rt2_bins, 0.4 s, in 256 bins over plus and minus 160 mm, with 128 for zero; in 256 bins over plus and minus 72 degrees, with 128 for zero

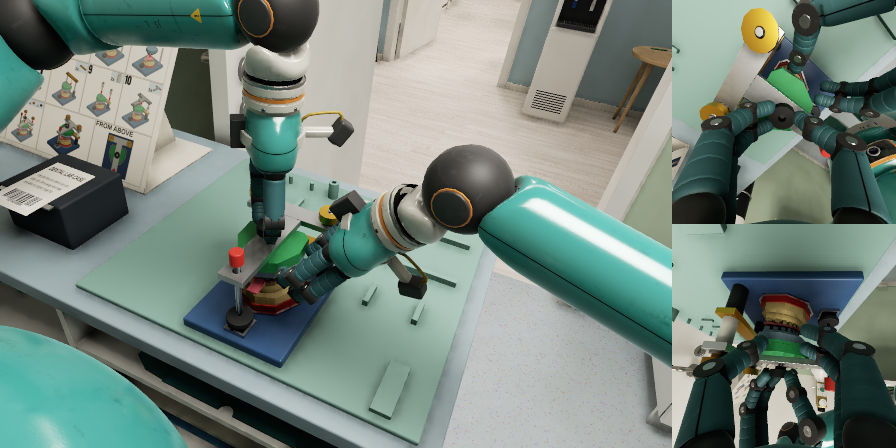R 400 -47 97, 13 66 -74, -99 5 -14, 35, tips 0 -26 145, 12 26 147, -12 25 147. L 406 4 134, 2 4 -100, -82 -57 -4, 19, tips 0 18 145, 12 -17 146, -12 -18 146. Base. Camera 24 -224 467, 75 29 -60, 41 -91 8

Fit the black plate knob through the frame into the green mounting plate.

0 128 128 128 128 128 128 183 128 128 128 128 128 128 128 128 128 128 129 128 128 127 48 247 128 128 128 128 128 128 128 128 128 128 128 128
